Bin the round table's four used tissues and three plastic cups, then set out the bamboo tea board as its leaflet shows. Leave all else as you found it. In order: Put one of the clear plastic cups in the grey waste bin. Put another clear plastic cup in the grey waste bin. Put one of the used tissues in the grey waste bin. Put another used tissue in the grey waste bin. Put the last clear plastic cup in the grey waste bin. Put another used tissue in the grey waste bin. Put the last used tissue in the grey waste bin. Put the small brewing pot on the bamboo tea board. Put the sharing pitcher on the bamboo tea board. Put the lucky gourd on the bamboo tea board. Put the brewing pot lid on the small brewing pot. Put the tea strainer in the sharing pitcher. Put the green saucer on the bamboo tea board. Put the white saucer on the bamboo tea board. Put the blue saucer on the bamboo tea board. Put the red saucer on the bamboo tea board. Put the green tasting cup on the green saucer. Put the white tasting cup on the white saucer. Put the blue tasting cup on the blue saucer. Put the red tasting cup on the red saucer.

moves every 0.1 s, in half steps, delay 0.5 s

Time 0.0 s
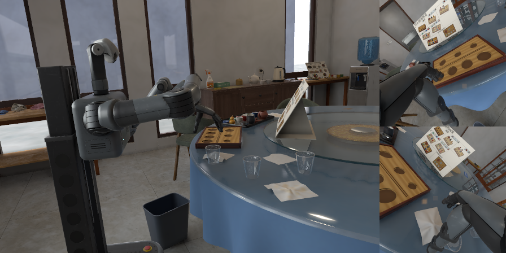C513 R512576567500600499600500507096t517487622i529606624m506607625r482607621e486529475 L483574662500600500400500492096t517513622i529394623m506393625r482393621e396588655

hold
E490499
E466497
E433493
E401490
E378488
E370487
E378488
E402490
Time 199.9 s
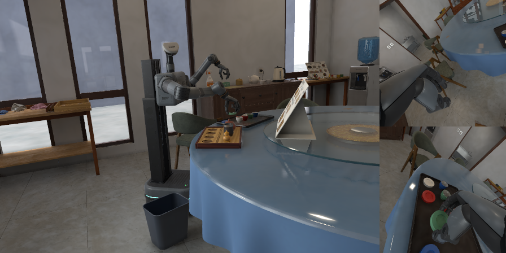C513 R569588745501600500595499531050t517512624i526578625m506579625r487540560e476536673 L579539907500600500401500517022t517472623i525434625m506434624r487460567e492553918

R432512388502494501500
R419510402500494500500
R414510417499494502500
R418512428
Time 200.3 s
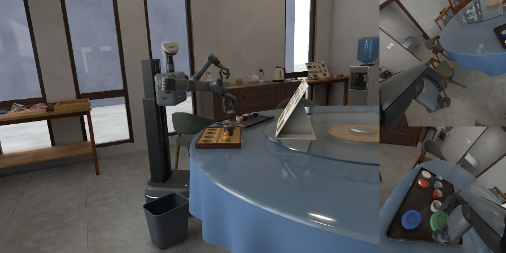C513 R561584718501600500590499544050t516512624i526578625m506580625r487542557e456523669 L578539906500600500402500517022t517472623i525434625m506434624r487460567e492553918

R431514434499498502500
R446516440499498502500t502512499r500501499
R458516448
R472516461
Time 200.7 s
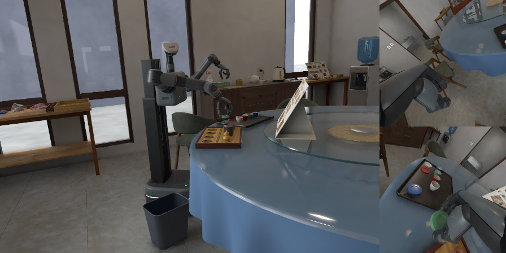C513 R545586694501600501588499548050t516512624i526578625m506580625r487542557e438510673 L578538906500600500402500517022t517472623i525434625m506434624r487460567e492553918

R482512472
R491508485
hold
R500500500
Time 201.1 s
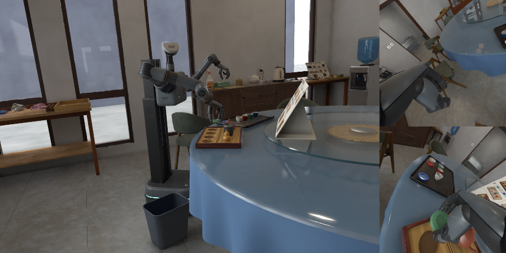C513 R531590681501600500587499549050t517512624i526578625m506579625r486543557e431504677 L578539907500600500402500517022t517472623i525434625m506434624r487460567e492553918

hold
R500502500
R497512501
R495524502
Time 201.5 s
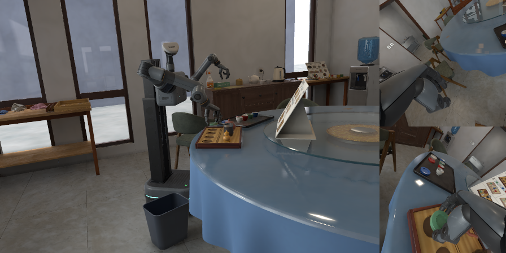C513 R528592675500600500587500549050t517512624i526578625m506579625r486543556e431504678 L578539906500600500402500517022t517472623i525434625m506434624r487460567e492553918

R495528502
R497526501
R499520502
R500512500t500509499i500496499m500495498
R500506500t500503500i500499500m500498500
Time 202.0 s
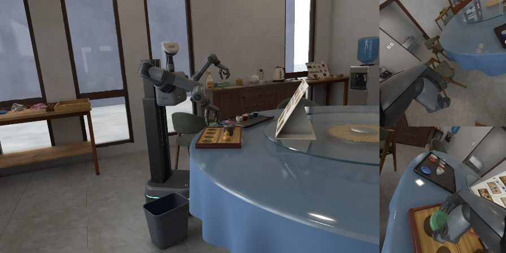C513 R528594675500600500587500549050t517512624i526578625m506579625r486543556e431504677 L578539907500600500402500517022t517472623i525434625m506434624r487460567e492553918

Rt500499500i500501500m500501500
Rt500499500i500502500m500501500
Rt500499500i500502500m500502500
Rt500498500i500503500m500502500
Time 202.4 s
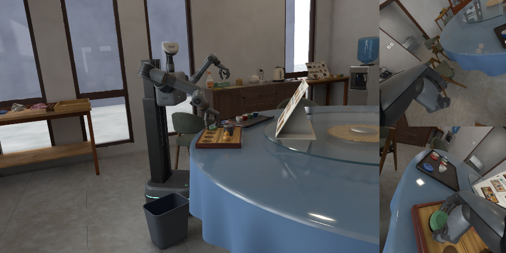C513 R527599676500600500587500549050t517512624i526578625m506579625r486543556e432506676 L578539906500600500402500517022t517472623i525434625m506434624r487460567e492553918

Rt500497500i501506500m500505500r500498504
Rt500498500r500499505
Ri500503500m500502500r500499505
Rr500499506
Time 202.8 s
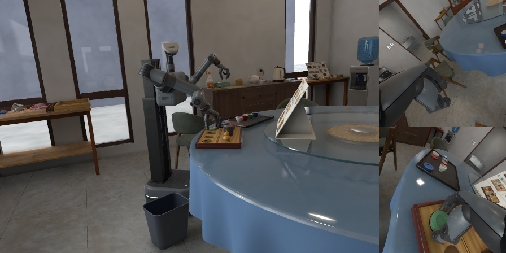C513 R527599676500600500587500549053t517510624i526579625m506581625r486543556e432506676 L578539906500600500402500517022t517472623i525434625m506434624r487460567e492553918

R500498500
R502486505r500499504
R506472511500498500500t500498500i500503500m500503500
R514462526
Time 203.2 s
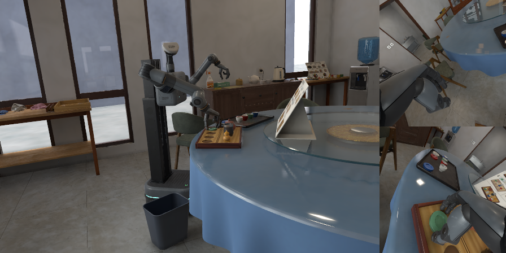C513 R527599676500600500587500549060t517508624i527585625m506585625r487542560e432506676 L578539906500600500402500517022t517472623i525434625m506434624r487460567e492553918

R528460541497496501500t500498500
R543462555496494505500
R559466568496492505500
R575472582494490504500
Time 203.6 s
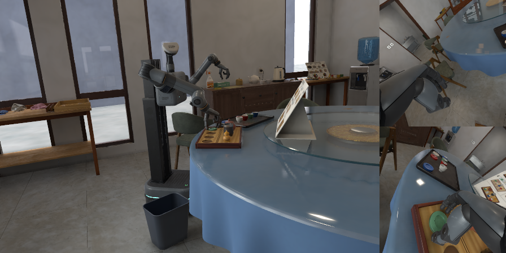C513 R527597676500600500587500549061t517508624i527585625m506585625r487540566e432505677 L578538906500600500402500517022t517472623i525434625m506434624r487460567e492553918

R585478589492492503500e579558470
R589486595494496504500e595560475
R589492600495502502500
R585502602496508498500
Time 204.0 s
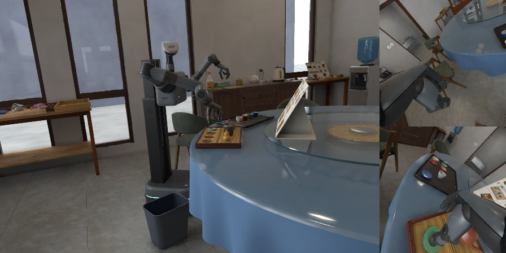C513 R535589686498600498585503552065t517506624i527588625m506588625r487540566e435508675 L578538907500600500402500517022t517472623i525434625m506434624r487460567e492553918

R580510604499512497500
R576516603500518496500
R576520605501522494500
R575520606502526495500e605550545
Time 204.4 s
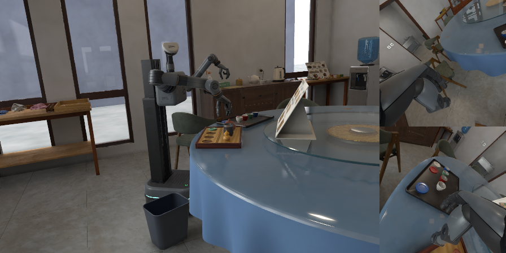C513 R553585706495600493582508556065t517506624i527588625m506588625r487540566e455521669 L578538906500600500402500517022t517472623i525434625m506434624r487460567e492552918

R570520607502530495500e599542553
R566516611503534493500e597540566
R563510612505538494500
R556504609504540495500
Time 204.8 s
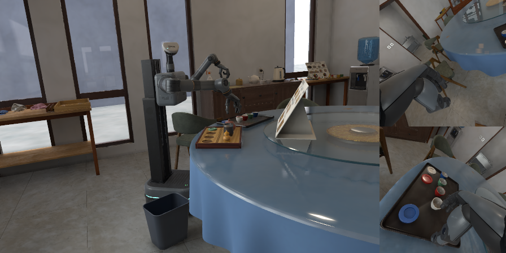C513 R571587729495600492588508547065t517506624i527588625m506588625r487540566e479534673 L578538906500600500401500517022t517472623i525434625m506434624r487460567e492552918

R548502607504542495500
R542502596504540495500
R536510585504536495500e553508587
R529522566503526497500
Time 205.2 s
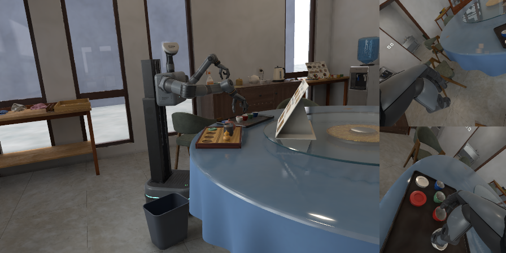C513 R586590753497600495597504526065t517506624i527588625m506588625r487540566e501543688 L579539907500600500401500517022t517472623i525434625m506434624r487460567e492553918

R525528551503518499500
R518530532503510499500
R513526519501504498500
R506516507
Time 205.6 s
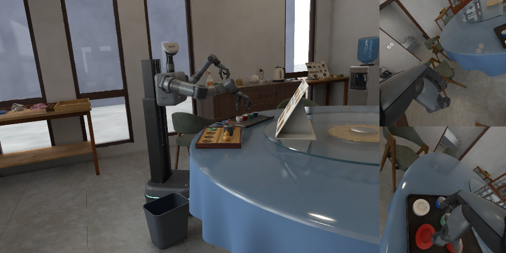C513 R597590775499600498600501496066t517506624i527588625m506588625r487540566e516546708 L579539907500600500401500517022t517472623i525434625m506434624r487460567e492553918

hold
R500500500
hold
R500502500
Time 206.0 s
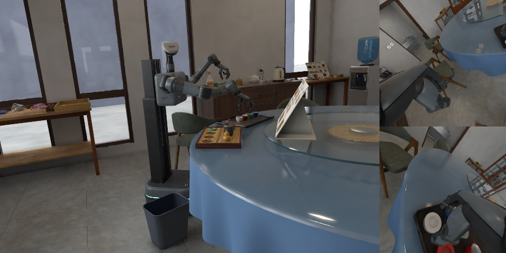C513 R602596786500600500599500484066t517506624i527588625m506588625r487540566e520549718 L579539907500600500401500517022t517472623i525434625m506434624r487460567e492553918

R497518497501500498500t500504500i500498500m500498500
R497534492t500501500m500499500
R499536493t500504500i500498500m500498500
R500526496t500501500i500498500m500498500
R498514499t500504500i500495500m500495500
